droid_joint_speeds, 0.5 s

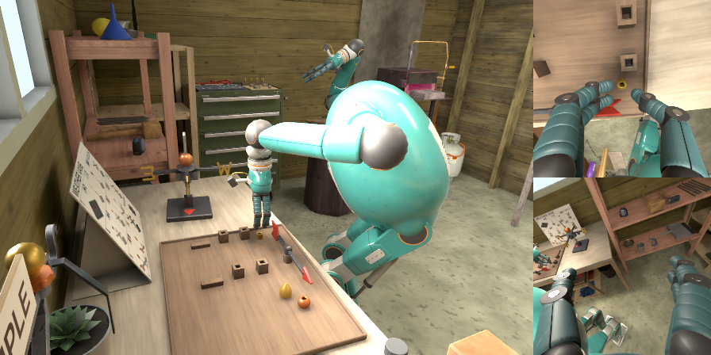R joints 57 74 72 139 -55 112 -38, 285 -295 361, 70 51 -50, 48 -85 -21, 126, tips 0 -75 146, 12 74 147, -12 74 147. L joints -45 81 69 132 -86 84 -37, 273 459 63, 0 0 -100, 47 -88 0, 24, tips 0 21 146, 12 -20 147, -12 -20 146. Torso joints 349. Base. Camera 20 1261 525, 26 -89 -37, -96 -29 2

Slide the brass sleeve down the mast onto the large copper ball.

[0.00, 0.00, 0.00, 0.00, 0.00, 0.00, 0.00, 0.00, 0.000, 0.000, 0.000, 0.000, 0.000, 0.000, 0.000, 0.000, 0.000, 0.00, 0.02, -0.10, 0.00, -0.06, -0.08, 0.01, 0.81, 0.000, 0.000, 0.000, 0.000, 0.000, 0.000, 0.000, 0.000, 0.000, 0.000, 0.000, 0.000, 0.000]
